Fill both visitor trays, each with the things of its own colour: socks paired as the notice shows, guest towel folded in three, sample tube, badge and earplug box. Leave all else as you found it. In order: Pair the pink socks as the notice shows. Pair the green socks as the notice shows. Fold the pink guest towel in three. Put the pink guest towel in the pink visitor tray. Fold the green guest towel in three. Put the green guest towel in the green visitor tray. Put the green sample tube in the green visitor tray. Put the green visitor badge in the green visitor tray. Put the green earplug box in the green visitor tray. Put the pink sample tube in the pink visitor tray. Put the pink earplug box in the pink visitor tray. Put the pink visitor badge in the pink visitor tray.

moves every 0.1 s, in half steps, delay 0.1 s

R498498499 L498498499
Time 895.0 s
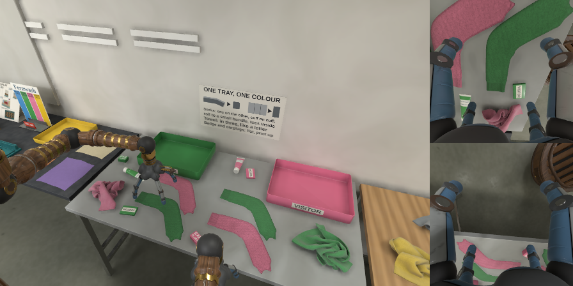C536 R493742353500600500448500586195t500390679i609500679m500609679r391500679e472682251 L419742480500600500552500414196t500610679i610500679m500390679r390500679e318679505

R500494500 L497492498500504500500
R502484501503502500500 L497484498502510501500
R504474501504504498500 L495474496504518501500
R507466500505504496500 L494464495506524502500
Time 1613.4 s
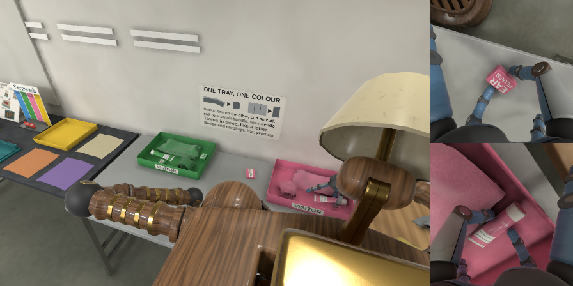C536 R663770480498600501464500407046t500467679i646500658m500533679r354500657e698673384 L475769425500600500423500436052t500535680i646500657m500464679r358500661e399645377

Lt500496501m500503501
Lt500496500
Lt500496500m500503500
Lt500496500m500503500
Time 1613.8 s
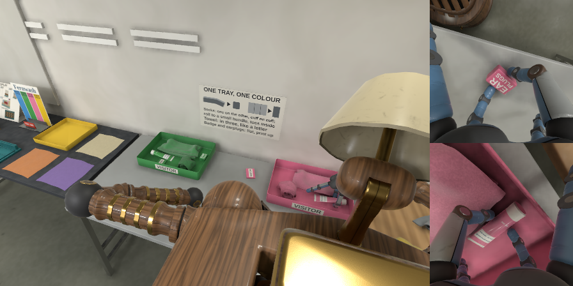C536 R663770480498600501464500407046t500467679i646500658m500533679r354500657e698673384 L475769425500600500423500436044t500530681i646500657m500467681r358500661e399645377

Lt500496500m500503500
Lt500496500m500503500
Lt500495500m500503500
Lm500503500
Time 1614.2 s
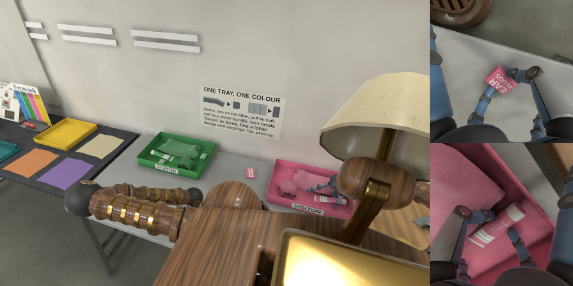C536 R663770480498600501464500407046t500467679i646500658m500533679r354500657e698673384 L475769425500600500423500436039t500527681i646500657m500468681r358500661e399645377

L501500498t500495499m500503500
R501486498 Lt500495499m500503500
R501472498 Lt500495499m500503500
R501456498e503474502
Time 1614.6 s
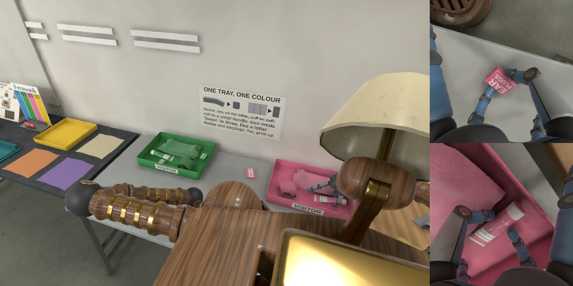C536 R663768480498600501464500407046t500467679i646500658m500533679r354500657e698673384 L475769425500600500423500436038t500525682i646500657m500467683r358500661e399645377

R501446496e506466502
R503438490499502502500e511468495
R503436482499506502500e515470489
R503436475500510503500e521470481
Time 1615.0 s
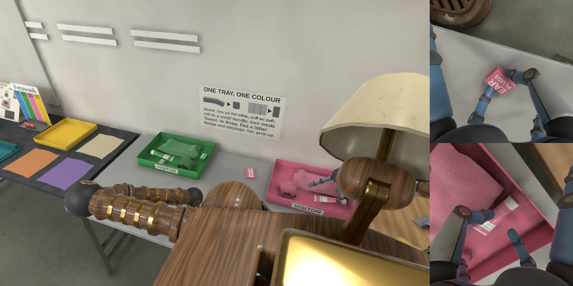C536 R663756479498600501463500407046t500467679i646500658m500533679r354500657e701666383 L475769425500600500423500436038t500524682i646500657m500466683r358500661e399645377

R503440468500512503500e525472476
R504444461500516500500e525470476
R502450452497522500500e527474470
R503460445499526502500e529480464
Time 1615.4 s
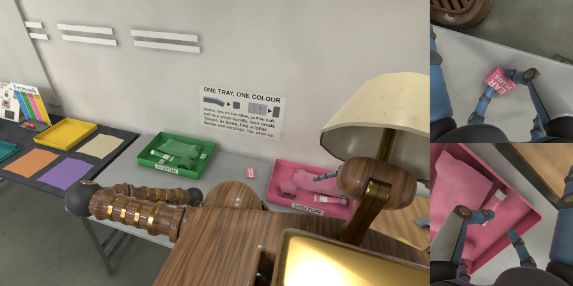C536 R663743472498600502453501412046t500467679i646500658m500533679r354500657e707658377 L475769425500600500423500436038t500524682i646500657m500466683r358500661e399645377

R505470439499526502500e529482464
R502480435497528500500
R504484434497530500500
R504480436497532500500
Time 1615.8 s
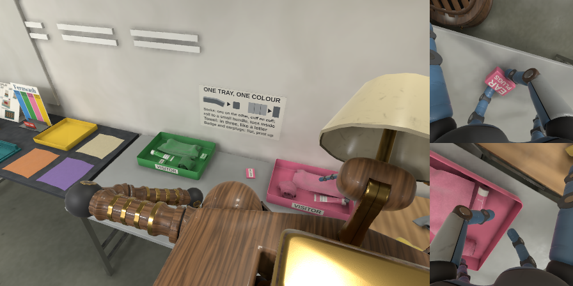C536 R664737459498600503435501424046t500467679i646500658m500533679r354500657e714654367 L475769425500600500423500436039t500524682i646500657m500466684r357500661e399646377

R502482435497534500500e524486463
R501482434497532500500e522486459
R501482434497532500500e520490462
R502482435497532500500e520488458
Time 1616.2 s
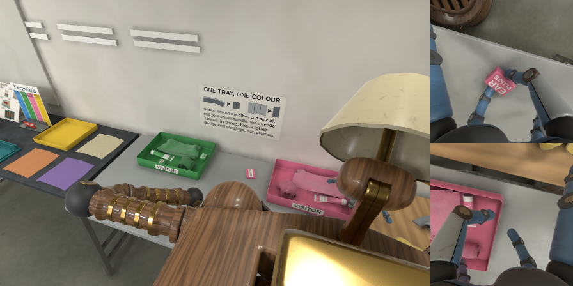C536 R664733444499600502418501443046t500467679i646500658m500533679r354500657e720651357 L475769425500600500423500436039t500524682i646500657m500466684r357500661e399645377

R504482436497532500500e518488461
R502484435497532500500e515488462
R503484438497532500500e516484457
R502486442496528502500
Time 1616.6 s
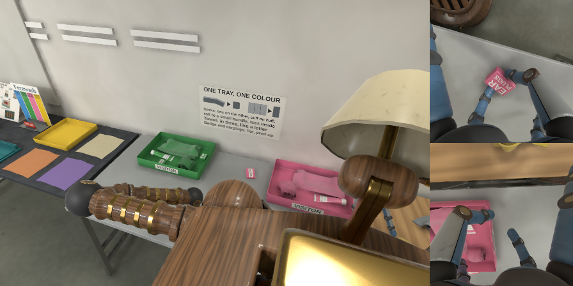C536 R664729431500600502406501466046t500467679i646500658m500533679r354500657e725647347 L475769425500600500423500436039t500524682i646500657m500466684r357500661e399645377

R502482452497522500500
R501488464497518500500
R502494474497512500500
R502496487
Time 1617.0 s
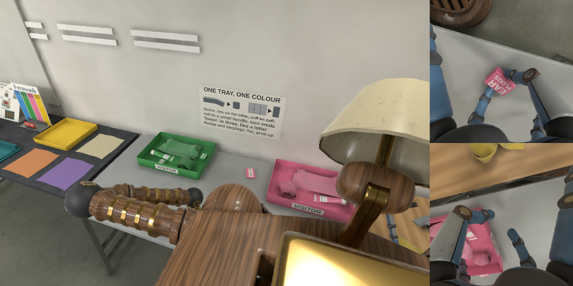C536 R664727421500600501402500482046t500467679i646500658m500533679r354500657e727645339 L475769425500600500423500436039t500524682i646500657m500466684r357500661e399646377

R502498494500502500500
hold
hold
hold
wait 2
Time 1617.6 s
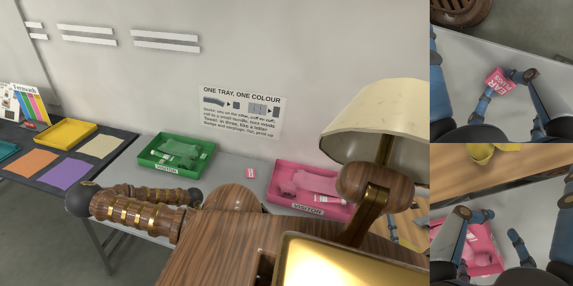C536 R665726420500600500401500484046t500467679i646500658m500533679r354500657e727645337 L475769425500600500423500436039t500524682i646500657m500466684r357500661e399646377

R501500498
hold
R500500497
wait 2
L502482501
L505464506500498500500
L509448514
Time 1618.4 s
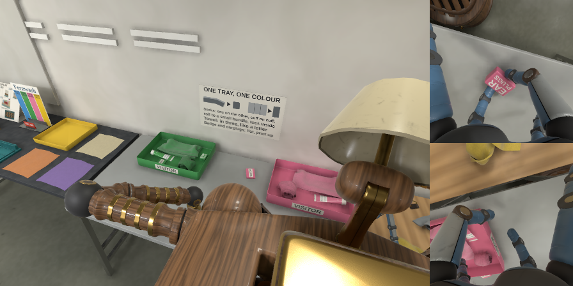C536 R664727420500600500401500484046t500467679i646500658m500533679r354500657e727645337 L475767425500600500423500436039t500524682i646500657m500466684r357500661e399644377

R501500498 L518440520500498500500
L533446533500494500500
L546454546500492500500
L553460553500492500500e530486578
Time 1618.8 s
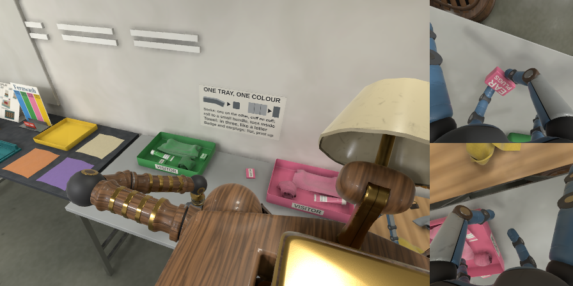C536 R665727420500600500401500484046t500467679i646500658m500533679r354500657e727645338 L480755432500600500426500433039t500524682i646500657m500466684r357500661e401637381

L555464554500492500500
L556468553500492500500
L559472552501492498500
L560478553501492498500
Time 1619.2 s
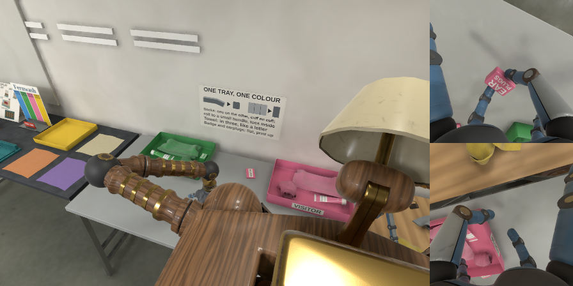C536 R665727421500600500401500484046t500467679i646500658m500533679r354500657e727645338 L493747444500600500430499428039t500524682i646500657m500466684r357500661e408635397

L563484553503494500500e545506577
L567492551503494500500e551508579
L567494551500492500500e551514576
L565496550500492500500e552516572
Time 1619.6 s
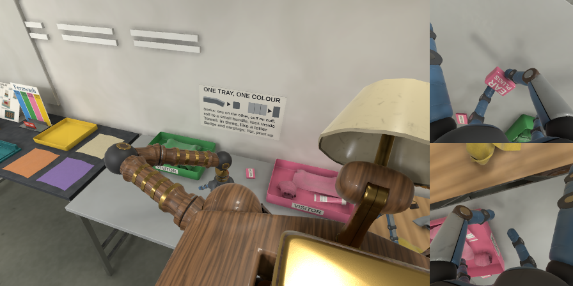C536 R665727420500600500401500484046t500467679i646500658m500533679r354500657e727645337 L507745456500600500435500424039t500524682i646500657m500466684r357500661e417636413

L565496550503492500500e555514567
L565496550503494500500e558514564
L565496550501494498500e554516559
L564496551501492498500e556518555
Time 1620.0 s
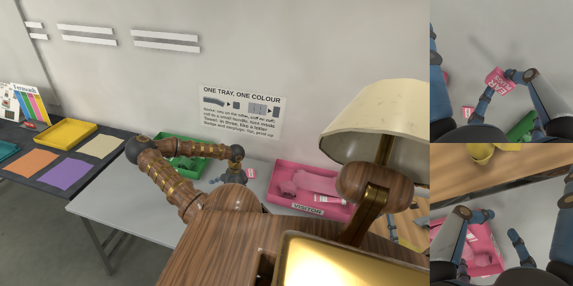C536 R665727420500600500401500484046t500467679i646500658m500533679r354500657e727645337 L522744468500600500439500421039t500524682i646500657m500466684r357500661e429639428

L564498551503492500500e560514553
L565496550503492500500e564514551
L567494551503494500500e564514548
L565496550503494500500e566512545
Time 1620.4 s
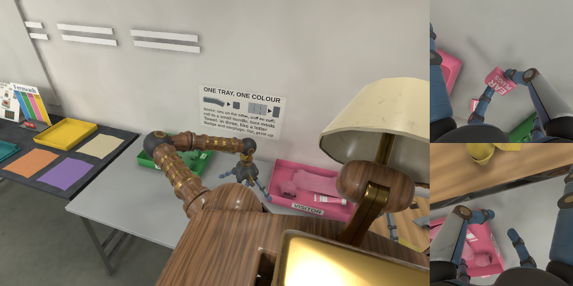C536 R665727420500600500401500484046t500467679i646500658m500533679r354500657e727645337 L537744479500600500444500417039t500524682i646500657m500466684r357500661e443642440

L565496550503492500500e570512543
L565496550501492498500e568516539
L564496551501492498500e572512537
L564496551503492500500
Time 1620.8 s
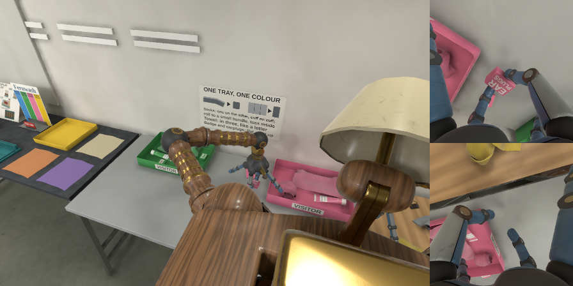C536 R665727420500600500401500484046t500467679i646500658m500533679r354500657e727645337 L551743491500600500449500414039t500524682i646500657m500466684r357500661e457645449

L565496550503494500500
L565496550503494500500
L565496550503492500500e576516525
L564496551504492498500e580508523
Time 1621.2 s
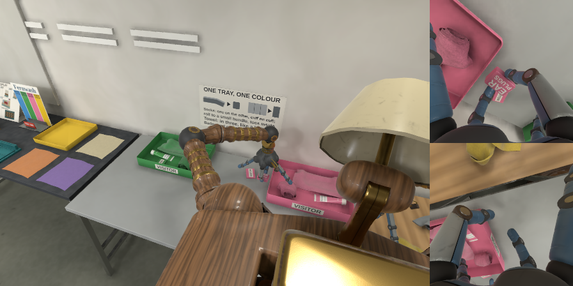C536 R665727420500600500401500484046t500467679i646500658m500533679r354500657e727645337 L566743503500600500454500411039t500524682i646500657m500466684r357500661e473648455

L564498551504492498500
L564502551503494500500
L562506550503494500500
L561514552503494500500e593526511
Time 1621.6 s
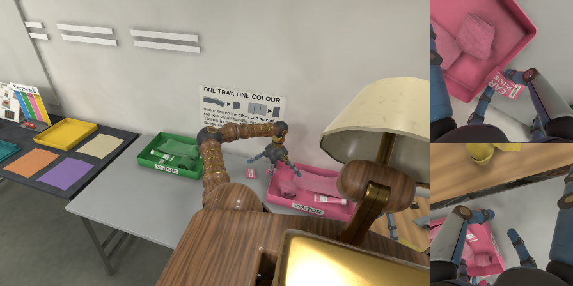C536 R665727420500600500401500484046t500467679i646500658m500533679r354500657e728645337 L581744514500600501459501409039t500524682i646500657m500466684r357500661e491651460

L557520551503494500500e597526506
L549522545503494500500e590528501
L540518536
L530514527504498498500
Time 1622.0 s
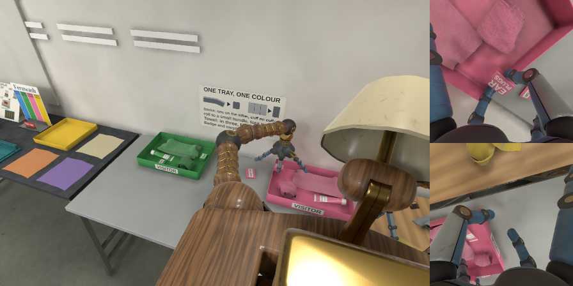C536 R665727420500600500401500484046t500467679i646500658m500533679r354500657e728645337 L594748525500600500464500407039t500524682i646500657m500466684r357500661e511656461

L519510518504498498500
L507504510503498500500
hold
hold
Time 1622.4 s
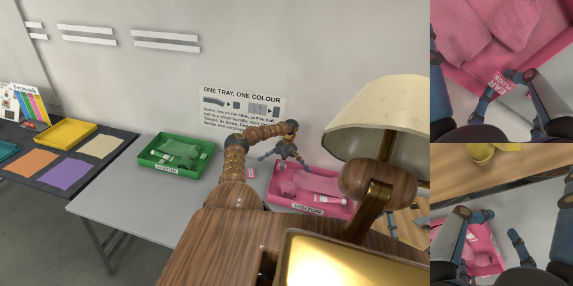C536 R665727420500600500401500484046t500467679i646500658m500533679r354500657e728645337 L598750529500600501465501406039t500524682i646500657m500466684r357500661e520659460

hold
hold
hold
L496498499
hold
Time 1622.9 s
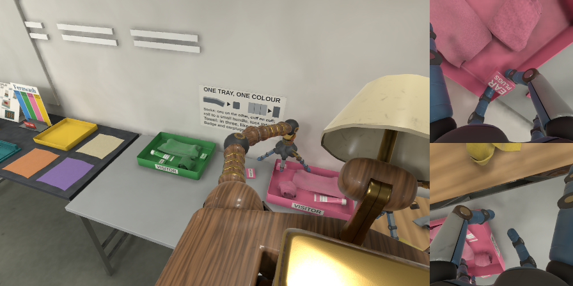C536 R665727420500600500401500484046t500467679i646500658m500533679r354500657e728645337 L598750529500600502465502406039t500524682i646500657m500466684r357500661e519659460

L496498499
hold
hold
L500504497
L501512498
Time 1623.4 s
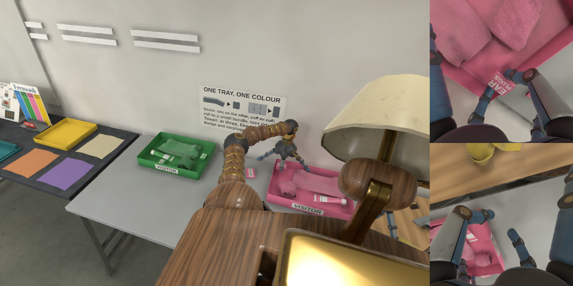C536 R665727420500600500401500484046t500467679i646500658m500533679r354500657e728645337 L597750529500600502465502406039t500524682i646500657m500466684r357500661e519659460

L504522498
L504530498498500499500
L504534498
L504532498500500500500
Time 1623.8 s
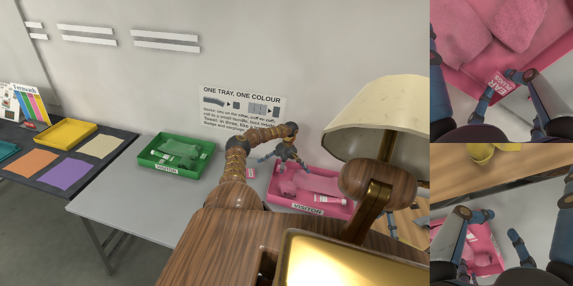C536 R665727420500600500401500484046t500467679i646500658m500533679r354500657e728645337 L599755529500600501465501406039t500524682i646500657m500466684r357500661e522662460

L502532497
L500532497
L496522499
L497512498
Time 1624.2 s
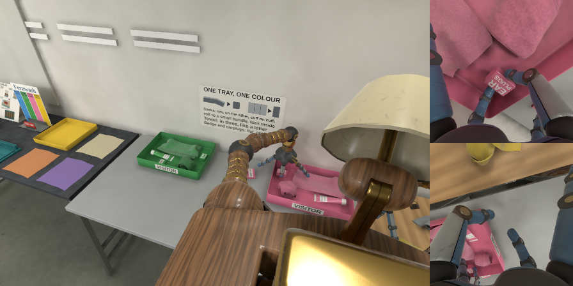C536 R665727420500600500401500484046t500467679i646500658m500533679r354500657e728645337 L600763529500600501465501406039t500524682i646500657m500466684r357500661e525668459

hold
hold
L498498499
hold
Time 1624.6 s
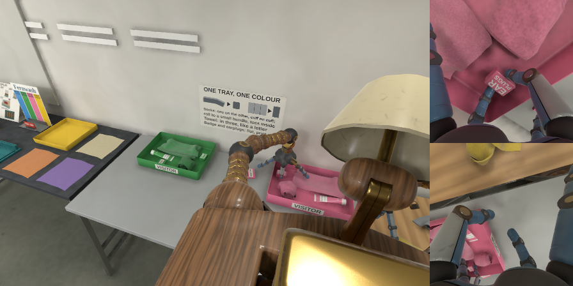C536 R665727420500600500401500484046t500467679i646500658m500533679r354500657e728645337 L599765529500600501465501406039t500524682i646500657m500466684r357500661e525669458

hold
hold
L497500498
hold
L497504498
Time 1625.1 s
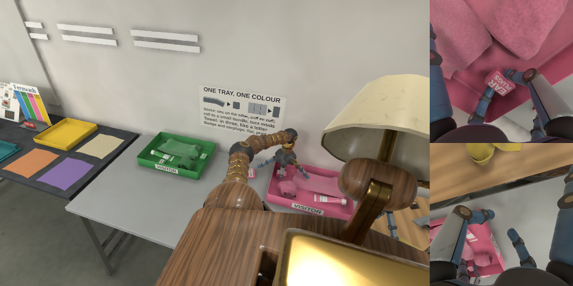C536 R665727420500600500401500484046t500467679i646500658m500533679r354500657e728645337 L599765529500600501465501406039t500524682i646500657m500466684r357500661e525669458

L497506498
L497506498
L498504499
L500506497499500502500
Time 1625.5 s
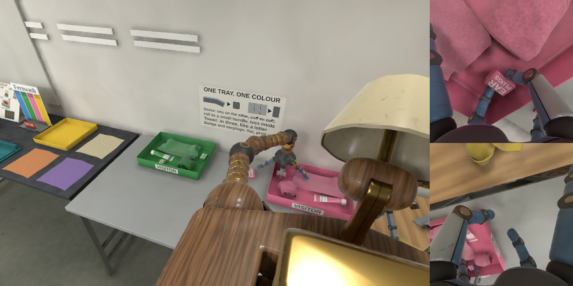C536 R665727420500600500401500484046t500467679i646500658m500533679r354500657e728645337 L599767529500600501465501406039t500524682i646500657m500466684r357500661e525670458

L498506496e526504494
L497504498
hold
hold
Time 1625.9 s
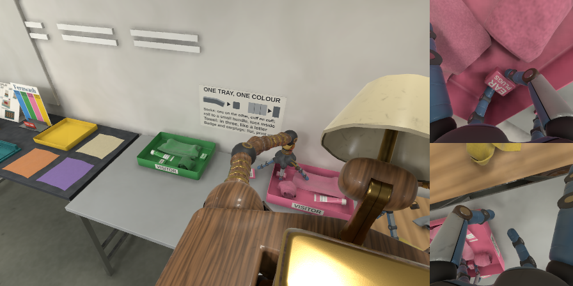C536 R665727420500600500401500484046t500467679i646500658m500533679r354500657e728645337 L599768529499600500465500406039t500524682i646500657m500466684r357500661e527670458

L497498498
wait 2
Lt500497499m500502499r499500499
L498498499t500499500m500501500r499500500
Lt500501500m500499500
Lt500502500m500499500r499500499
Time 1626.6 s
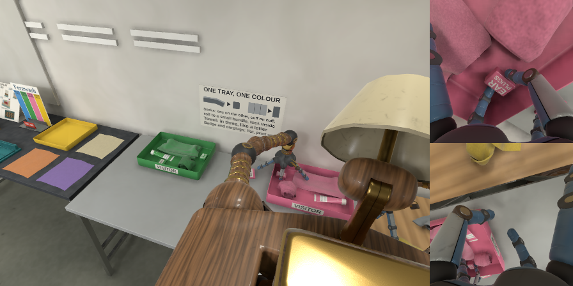C536 R665727420500600500401500484046t500467679i646500658m500533679r354500657e728645337 L600769530499600500465500406040t500524683i646500657m500465684r358500661e528670458

Lt500503499m500498499r500500501
Lt500503499m500497499r499500500
Lt500508499m500497498r499500499
Lt500511498m500495497r498500498
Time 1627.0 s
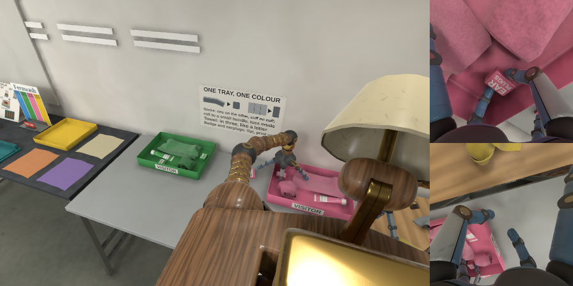C536 R665727420500600500401500484046t500467679i646500658m500533679r354500657e728645337 L600769530499600500465500406045t500527682i646500657m500463683r358500661e528670458

Lt500510498m500497497r497500497
Lt500505498m500500497
Lm500503499
Lm500503499
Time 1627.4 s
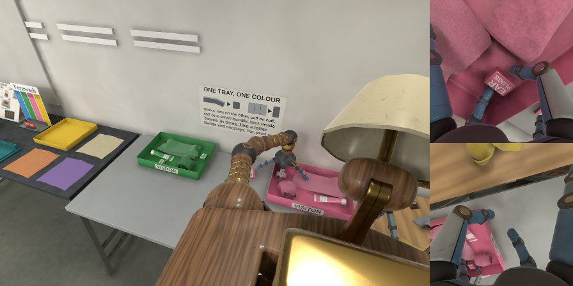C536 R665727420500600500401500484046t500467679i646500658m500533679r354500657e728645337 L600769530499600500465500406057t500537679i646500657m500460679r355500658e528670458

hold
L498498499
hold
L498498499
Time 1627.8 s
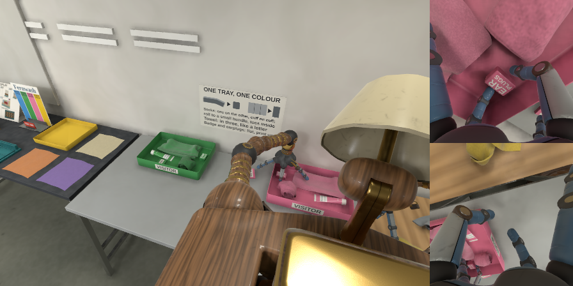C536 R665727420500600500401500484046t500467679i646500658m500533679r354500657e728645337 L600769530500600500465500406055t500537679i646500657m500463679r355500658e528670458

L497498500
hold
hold
hold
L497486498t500506500m500495500
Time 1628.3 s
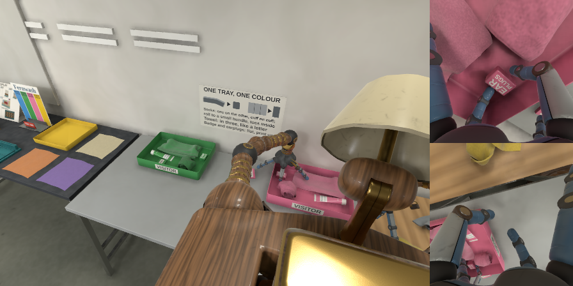C536 R665727420500600500401500484046t500467679i646500658m500533679r354500657e728645337 L600769530499600500465500406055t500537679i646500657m500463679r355500658e529670457

L497472498t500507500m500493500
L497460498500500497500m500494500
L495454496498502499500
L487448498498508499500
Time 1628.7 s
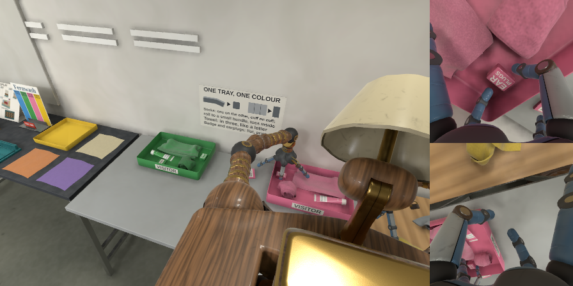C536 R665727420500600500401500484046t500467679i646500658m500533679r354500657e728645337 L600763530500600500465500406066t500543679i646500657m500457679r355500658e526668458

L481446499498512499500e485474504
L467452501500516500500e476474505
L459458502500518500500r499500500e474478506
L455466504498522499500
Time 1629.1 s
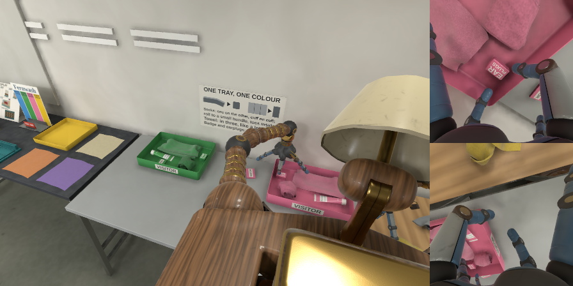C536 R665727420500600500401500484046t500467679i646500658m500533679r354500657e728645337 L596753530500600500457500410068t500544679i646500657m500456679r355500658e520661460

L456474506498526499500
L456480506500528500500
L454486506500528500500
L454492506500528500500
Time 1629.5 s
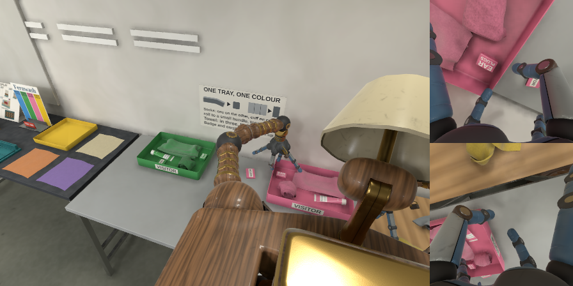C536 R665727420500600500401500484046t500467679i646500658m500533679r354500657e728645337 L587747532501600500440501420068t500544679i646500657m500456679r355500659e510658461

L453496508500528500500
L456500506500528500500e483500500
L459502505500528500500
L461500506500528500500
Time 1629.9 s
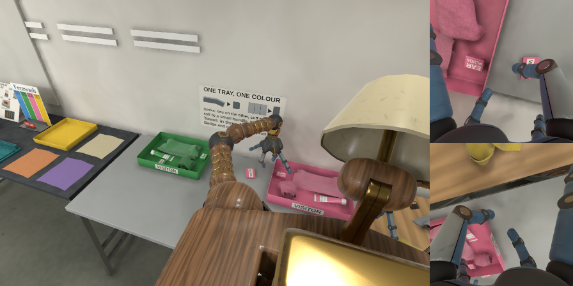C536 R665727420500600500401500484046t500467679i646500658m500533679r354500657e728645337 L577746534501600500424501435068t500544679i646500657m500456679r356500659e502657461

L462500505500528500500
L461502506500528500500
L461504506500528500500
L461506506500528500500
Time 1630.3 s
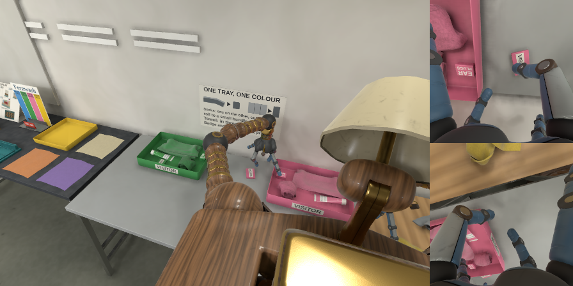C536 R665727420500600500401500484046t500467679i646500658m500533679r354500657e728645337 L568747536501600500411501454068t500544679i646500657m500456679r356500659e496658460

L459508505500528500500e491504499
L464514506502528501500
L466522505502528501500
L473534503500528500500
